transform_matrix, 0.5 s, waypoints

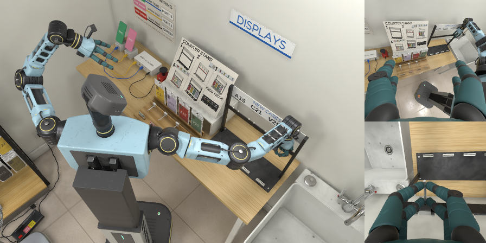R 237 -763 275, -3 -7 -100, 64 76 -7, 1, tips 19 -9 131, 19 8 131, -19 8 131, -19 -8 131. L 383 52 687, 22 -71 -67, -85 -48 23, 112, tips 19 66 131, 19 -66 131, -19 -66 131, -19 66 131. Base. Camera -526 -339 1587, 56 5 -83, 10 -100 1
right matrix: -0.766 0.642 -0.034 0.237 0.643 0.763 -0.068 -0.763 -0.018 -0.074 -0.997 0.275; gripper: 0.001; thumb: 0.019 -0.009 0.131; index: 0.019 0.008 0.131; middle: -0.019 0.008 0.131; ring: -0.019 -0.008 0.131
left matrix: 0.483 -0.849 0.217 0.383 -0.522 -0.477 -0.707 0.052 0.703 0.228 -0.673 0.687; gripper: 0.112; thumb: 0.019 0.066 0.131; index: 0.019 -0.066 0.131; middle: -0.019 -0.066 0.131; ring: -0.019 0.066 0.131
base: 0.000 0.000 0.000

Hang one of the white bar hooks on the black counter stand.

right matrix: -0.765 0.644 -0.019 0.236 0.644 0.763 -0.054 -0.764 -0.020 -0.054 -0.998 0.275; gripper: 0.008; thumb: 0.019 -0.013 0.131; index: 0.019 0.012 0.131; middle: -0.019 0.013 0.131; ring: -0.019 -0.013 0.131
left matrix: 0.482 -0.849 0.217 0.383 -0.521 -0.477 -0.708 0.052 0.704 0.229 -0.672 0.687
